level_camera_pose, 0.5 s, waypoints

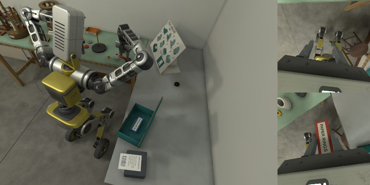R -57 706 880, 0 100 0, 89 0 -46, 44. L -389 705 913, 0 100 0, 89 0 -45, 63. Base. Camera 907, 6 79 61, 100 -7 0
R486676470500600500589500454044 L403676478500600500589500455063 B500500500

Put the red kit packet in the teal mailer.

R486676470500600500589500454042 B356485624
